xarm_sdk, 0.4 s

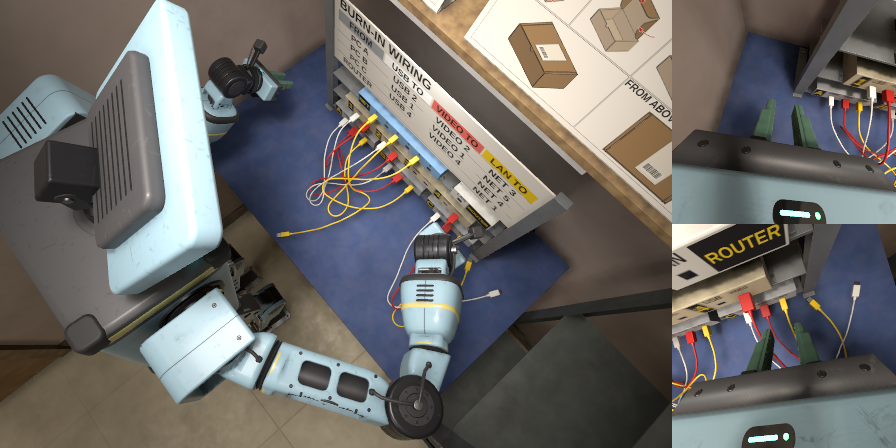R 539 -385 160, 49 -6 -87, -11 -99 0, 30. L 513 244 185, 72 0 -70, -1 -100 -1, 24. Base. Camera 161 -379 1166, 19 21 -96, 76 -65 0
right.set_servo_cartesian([539.0, -385.2, 160.0, 179.9, -29.7, -6.2])
right.set_gripper_position(230)
left.set_servo_cartesian([512.5, 243.8, 185.0, -179.6, -45.8, -0.6])
left.set_gripper_position(184)
base.move(0.0, 0.0, 0.0)

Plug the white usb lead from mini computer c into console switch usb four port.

right.set_servo_cartesian([558.1, -476.2, 120.5, 179.7, -30.0, -16.0])
left.set_servo_cartesian([512.8, 243.8, 184.9, -179.6, -45.7, -0.6])
